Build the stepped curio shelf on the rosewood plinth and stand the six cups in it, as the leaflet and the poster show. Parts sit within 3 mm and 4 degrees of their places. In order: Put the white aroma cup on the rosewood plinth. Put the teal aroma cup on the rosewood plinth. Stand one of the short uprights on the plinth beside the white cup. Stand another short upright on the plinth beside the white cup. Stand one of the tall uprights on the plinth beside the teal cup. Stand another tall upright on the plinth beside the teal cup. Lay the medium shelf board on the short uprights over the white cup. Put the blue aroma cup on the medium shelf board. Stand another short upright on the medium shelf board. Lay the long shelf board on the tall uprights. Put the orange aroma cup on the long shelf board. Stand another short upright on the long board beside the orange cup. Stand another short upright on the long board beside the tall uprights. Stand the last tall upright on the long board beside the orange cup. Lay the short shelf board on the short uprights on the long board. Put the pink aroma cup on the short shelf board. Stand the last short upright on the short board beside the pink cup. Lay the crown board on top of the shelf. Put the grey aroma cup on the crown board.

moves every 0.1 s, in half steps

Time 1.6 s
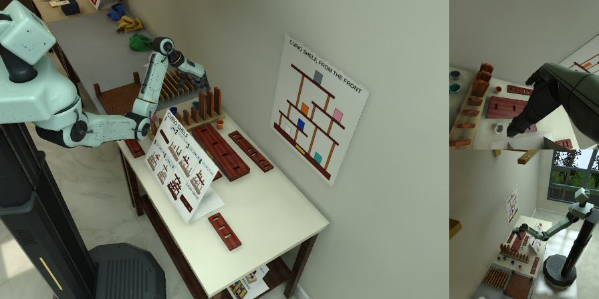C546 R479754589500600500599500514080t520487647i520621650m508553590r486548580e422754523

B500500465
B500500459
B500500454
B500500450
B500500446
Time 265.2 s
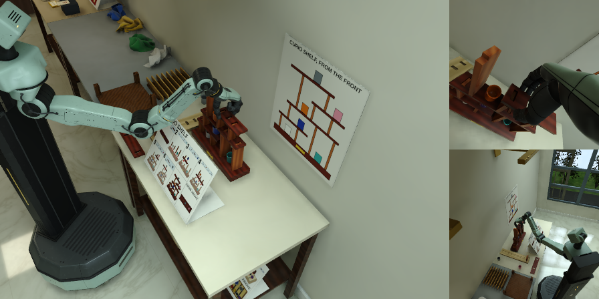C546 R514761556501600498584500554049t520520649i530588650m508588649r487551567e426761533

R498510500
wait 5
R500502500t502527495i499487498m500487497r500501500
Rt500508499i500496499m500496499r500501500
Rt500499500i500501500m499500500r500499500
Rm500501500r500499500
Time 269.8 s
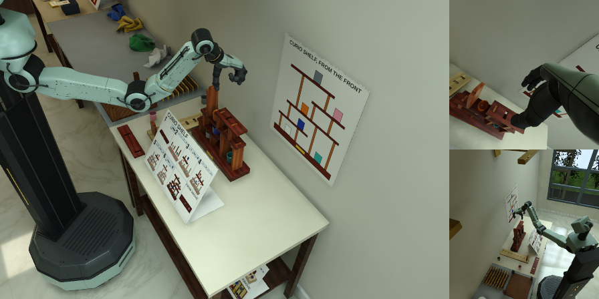C546 R514721556501600499584499554080t519506649i531606650m508606650r487549580e428723533

R500454500e500454500
R500454500e500454500
R500458500e500458500
R498458498e500458500
R498458498e500458500
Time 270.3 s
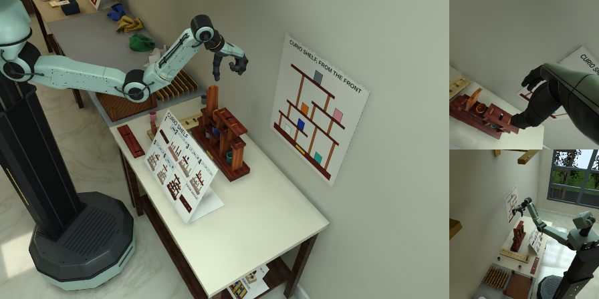C546 R514708556501600499584500554080t519506649i531606650m508606650r487549580e428710533

R500456500e500456500
R500456500e500456502
R500456500e500456502
R500456500e500456502
R500454500e500454502
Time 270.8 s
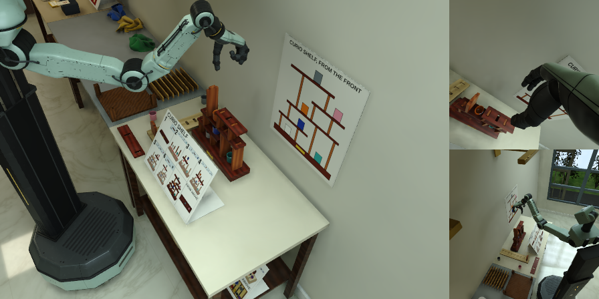C546 R514696556501600499584499554080t519506649i531606650m508606650r487549580e428698533

R500454500e500456500
R500458500e500458500
R500458500e500458500
R500460500e500460500
R498460500e500460500
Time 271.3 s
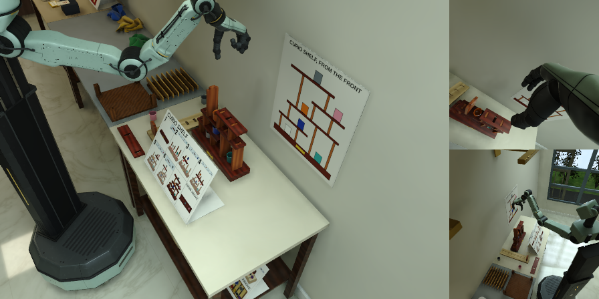C546 R514684556501600499584499554080t519506649i531606650m508606650r487549580e428686533

R498458500e500458500
R500456500e500456500
R500458500e500456500
R500458500e500458500
R500464500e500462500
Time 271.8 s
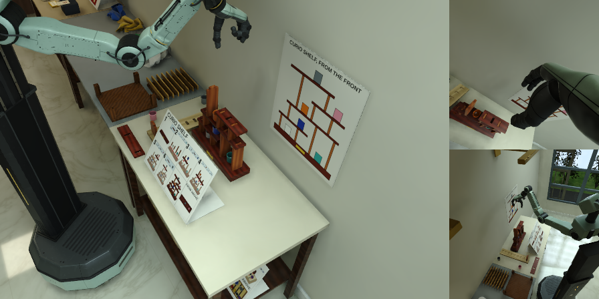C546 R514672556501600499584499554080t519506649i531606650m508606650r487549580e428674533

R500470500e498468500
R500476498e498476500
R500484498e500482500
R500492500
hold
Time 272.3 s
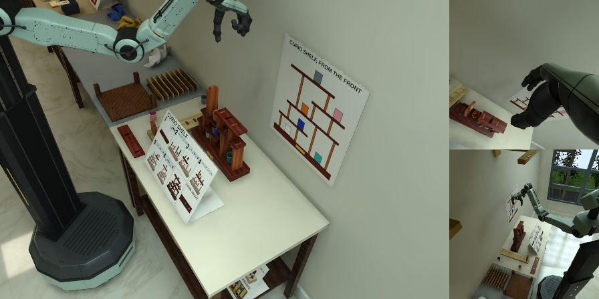C546 R514667556501600499584499554080t519506649i531606650m508606650r487549580e428669533

hold
Ri500501500m500499500
Rt500495501i497506501m499485496
Rt500489500i493512500m498459476
Rt500484499i492516499m499453455
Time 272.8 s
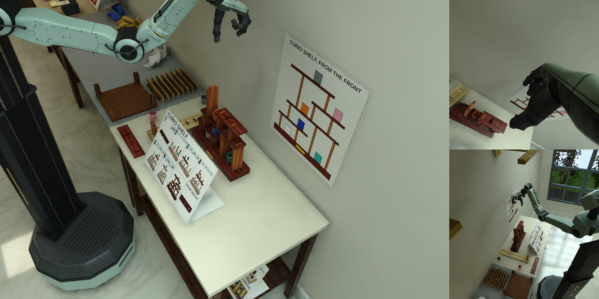C546 R514667556501600499584499554077t519499649i526616651m506574635r487549580e428669533

Rt500486498i492512498m501467452
hold
Rm501496488
Rm501499493
hold
